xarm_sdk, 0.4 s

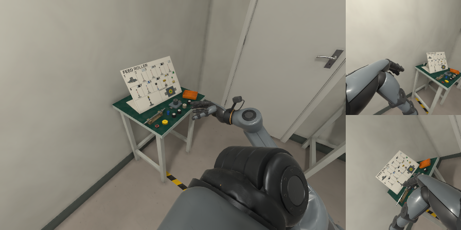R 306 -501 228, 80 54 -24, 51 -84 -19, 96, tips 17 -13 122, 29 106 124, 6 107 125, -18 107 121. L 471 141 347, -7 -69 -72, -95 26 -16, 96, tips 17 13 122, 29 -106 123, 6 -107 125, -18 -107 121. Base. Head -53 41. Camera 101 -68 609, 45 -61 -65, -80 -60 0
right.set_servo_cartesian([305.5, -501.4, 228.2, -141.3, -72.1, -6.0])
right.set_gripper_position(850)
right.move_thumb(16.8, -12.7, 121.9)
right.move_index(29.1, 105.9, 123.5)
right.move_middle(5.6, 107.0, 124.6)
right.move_ring(-18.0, 106.8, 121.1)
left.set_servo_cartesian([470.6, 141.0, 347.0, -167.4, -42.7, -113.9])
left.set_gripper_position(850)
left.move_thumb(16.9, 12.7, 122.0)
left.move_index(29.1, -106.0, 123.5)
left.move_middle(5.6, -106.9, 124.6)
left.move_ring(-18.0, -107.0, 121.0)
base.move(0.0, 0.0, 0.0)
head.move(-53.4, 40.7)

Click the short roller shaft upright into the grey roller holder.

right.set_servo_cartesian([305.5, -501.4, 228.3, -141.2, -72.1, -6.1])
left.set_servo_cartesian([451.3, 132.2, 340.7, -178.6, -48.1, -105.3])
left.move_thumb(16.8, 12.6, 122.0)
left.move_index(29.1, -105.9, 123.5)
